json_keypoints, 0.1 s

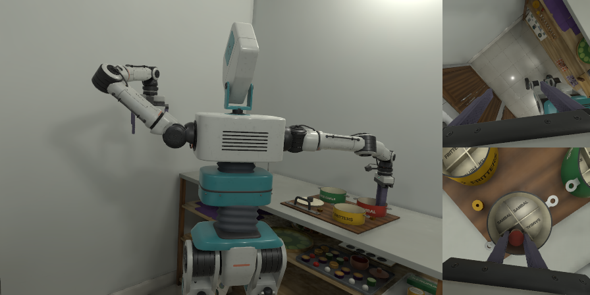R 194 -795 40, 0 0 -100, 94 -33 0, 38. L 330 340 363, 0 0 -100, 0 -100 0, 128. Base. Camera -1149 311 527, 97 -20 -15, -20 -98 6
{"right": {"points": [194.2, -794.8, 160.0, 166.7, -785.2, 40.0, 221.6, -804.3, 40.0]}, "left": {"points": [330.4, 339.6, 482.5, 330.5, 265.6, 362.5, 330.4, 413.6, 362.5]}, "base": [0.0, 0.0, 0.000]}

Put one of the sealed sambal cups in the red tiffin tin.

{"right": {"points": [194.1, -794.6, 160.3, 159.7, -782.6, 40.2, 228.8, -806.7, 40.3]}, "base": [0.3, 0.0, 0.000]}
